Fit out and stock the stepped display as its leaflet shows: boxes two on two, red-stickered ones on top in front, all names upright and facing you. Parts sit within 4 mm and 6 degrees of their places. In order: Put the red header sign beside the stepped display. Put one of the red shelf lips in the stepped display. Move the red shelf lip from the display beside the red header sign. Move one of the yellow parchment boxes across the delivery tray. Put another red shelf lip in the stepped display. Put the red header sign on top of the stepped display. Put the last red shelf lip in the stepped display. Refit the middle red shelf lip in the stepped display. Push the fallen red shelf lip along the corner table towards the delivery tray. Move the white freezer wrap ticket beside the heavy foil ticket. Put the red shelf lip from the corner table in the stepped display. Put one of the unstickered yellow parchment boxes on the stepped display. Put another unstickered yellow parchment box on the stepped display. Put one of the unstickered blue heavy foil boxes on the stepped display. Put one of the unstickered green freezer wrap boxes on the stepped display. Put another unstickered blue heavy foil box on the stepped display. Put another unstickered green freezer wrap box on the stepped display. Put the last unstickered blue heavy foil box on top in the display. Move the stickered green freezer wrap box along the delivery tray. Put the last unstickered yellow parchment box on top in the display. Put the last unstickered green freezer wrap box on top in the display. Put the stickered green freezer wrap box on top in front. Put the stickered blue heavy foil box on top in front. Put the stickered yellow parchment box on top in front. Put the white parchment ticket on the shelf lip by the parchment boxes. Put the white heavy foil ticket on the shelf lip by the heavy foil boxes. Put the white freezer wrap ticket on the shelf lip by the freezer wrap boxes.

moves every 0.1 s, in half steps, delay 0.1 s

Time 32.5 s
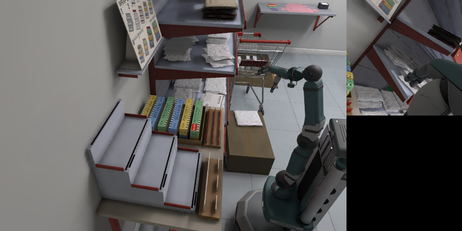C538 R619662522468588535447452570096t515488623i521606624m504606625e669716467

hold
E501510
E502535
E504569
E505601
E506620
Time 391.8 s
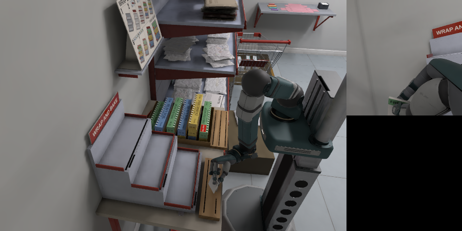C538 R542704398469545416409460512000t515538624i516553626m507544564e571607431

R500486500
hold
hold
hold
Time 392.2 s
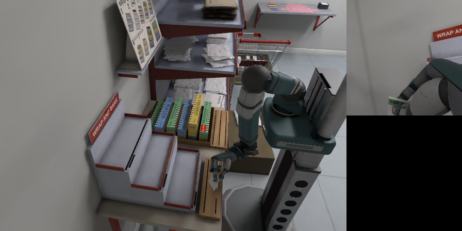C538 R542702398469545416409460512000t515538624i516553626m507544564e570605431

hold
R504508522502504498500
R507522546506508497500
R509544568505512495500
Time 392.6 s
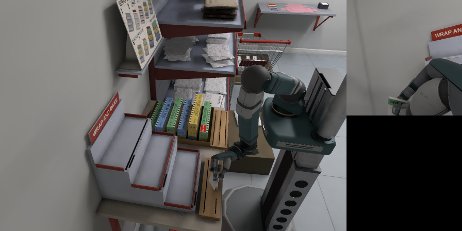C538 R542704402467547418409460514000t515538624i516553626m507544564e569607432

R508562576503516495500
R508576574501516496500
R506580562503514495500
R499570539503510495500
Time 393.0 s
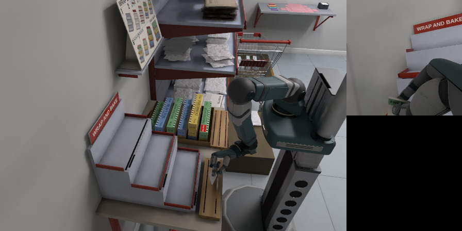C538 R544719417460549423410463523000t515538624i516553626m507544564e559625435

R494554520
R495530507502502500500
hold
R500500502
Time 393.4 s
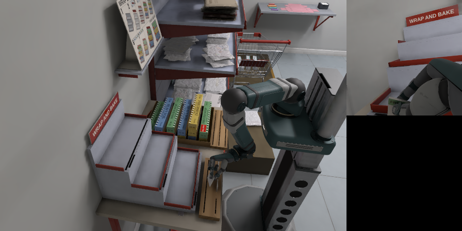C538 R543726419459551424410464524000t515538624i516553626m507544564e556632436

R500500502
R498502502500500498500
R494508503493504493500
R491514506486506490500t502507498
R489518506486506490500
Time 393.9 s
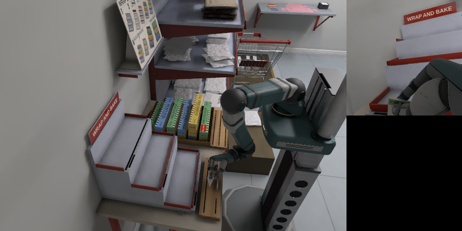C538 R542728420459549423409469528000t515538624i516553626m507544564e556634437

R491518506490506492500
R495514505
R498508502
R498504500
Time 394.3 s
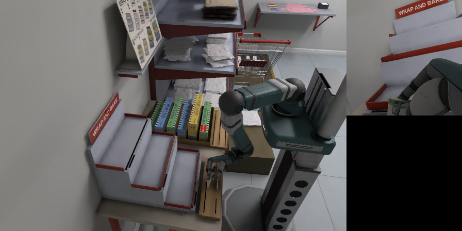C538 R541731421459547421409473532000t515538624i516553626m507544564e555636438

hold
R504500501
R509498502
R509498502498500500500
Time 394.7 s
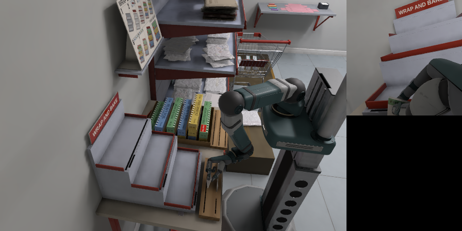C538 R541731421459547422409473531000t515538624i516553626m507544564e555636438

R506498501
R502500500
R498504500502500500500
R491504498503500493500
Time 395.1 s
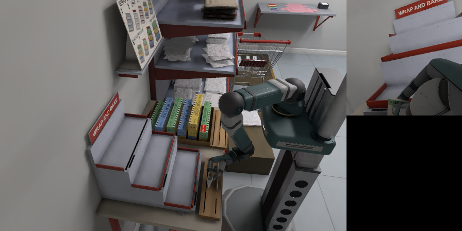C538 R542731421459546421409473531000t515538624i516553626m507544564e555637438

R486504492502500489500
R486506490508500488500
R490508492510498490500
R495506495509498494500
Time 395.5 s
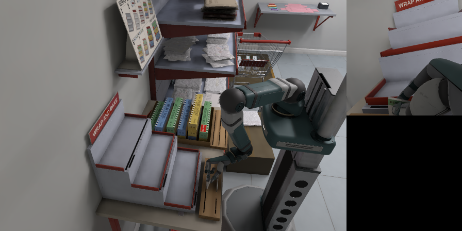C538 R539732419463553423407479530000t515538624i516553626m507544564e556632438

hold
hold
hold
R498504498493502497500t501508497i501492497
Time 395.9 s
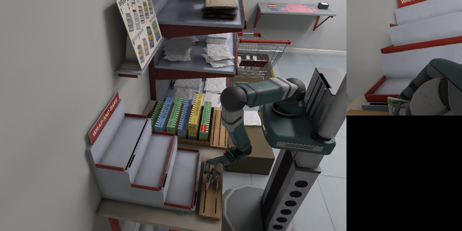C538 R539733419464554424407479529000t515538624i516553626m507544564e556631438

R493508495489504494500m500500499
R495508497491502496500t501509497
R498506498m500501499
R498506500503500493500
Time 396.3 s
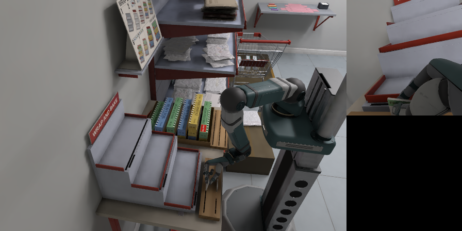C538 R538734418464551422407483531000t515538624i516552626m507545563e556632437

R496506503506502487500
R494508501504502489500
R495508495500500492500
R492506491502500487500t501507498i501493498
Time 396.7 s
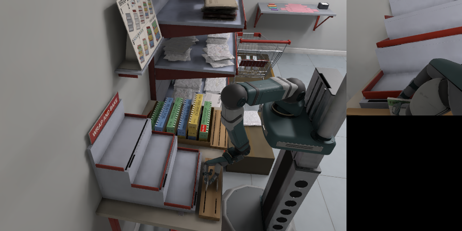C538 R538735418468556424406489532000t515539624i516553626m507546563e556628438

R490506492506500480500t502506499i501494498m500499501
R493514495t501504499m500499502
R498520498500500498500t501506499i501493498m500499502
R500516500
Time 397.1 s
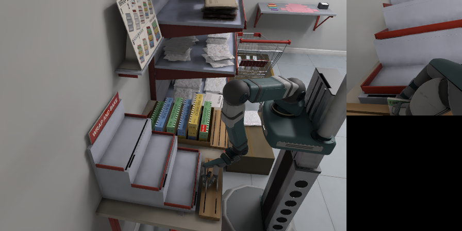C538 R536738417472560425405495532000t515538624i516552626m507545563e557625438

R502516502t501507498i501491497
R502514500t501508497i502491497m500500501
R504512499m500500501
R504512499496502501500
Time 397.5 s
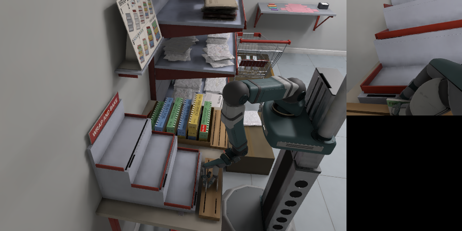C538 R536738417472561426405495531000t515537624i517551626m507545563e557625438

Rm499500500
hold
hold
Rt500505499i500496499m500500501
Rt500501500i500501500
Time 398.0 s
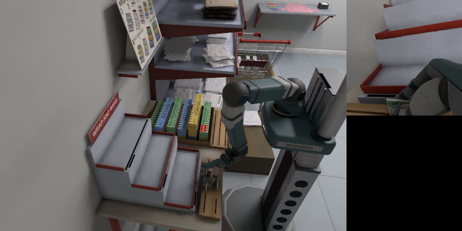C538 R536738417472560425405494531000t515536625i517551626m506546562e557626438

Rt500498500i500502500
Rt500496499i500505500
Rt500493499i498515501m500500502
Ri497518501m500498508
Rt500499500i498508498m500498512
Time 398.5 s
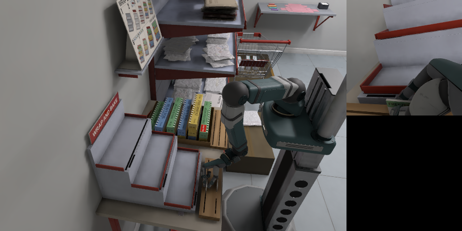C538 R536738417472560425405494531007t515531624i516559627m507546561e557626438

Rt500503501i499500499m499499514
R504510497i500496499m499500512
R501510496t500502500m499501512
R499510494m499503511
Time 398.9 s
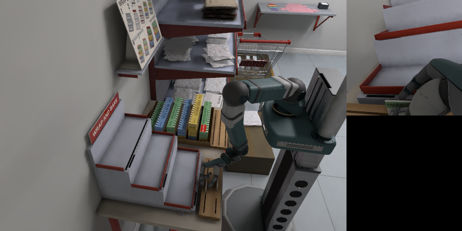C538 R537737418471560426405494531005t515532625i515562625m507542571e557625438

Rm499504511
Rm499504509
Rm499504509
Rm499504508
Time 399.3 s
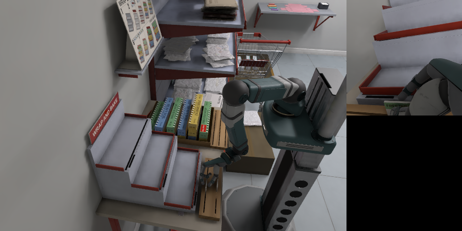C538 R537737418471560426405494532004t515532624i515562625m506542574e557625439

hold
Rm500504507
hold
R500500490
R500478492
R487450498500502500500
R471426518506504501500m500500499
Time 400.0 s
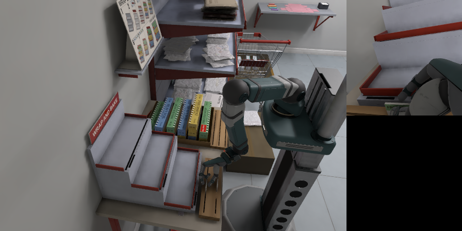C538 R536734418471560425405495532006t515532624i515561625m506546581e558619440

R452420538514508501500m500499496
R435430555520510498500m500498496
R425442567522512498500m500499497
R425450575524512498500m500499498
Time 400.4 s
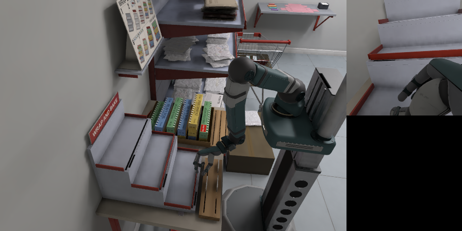C538 R525719426468568434407492537006t515532624i515561625m506545578e564598452

R426456581524510496500m500499498
R427458587524510496500m500499498
R430462591523510494500
R430466595521510494500
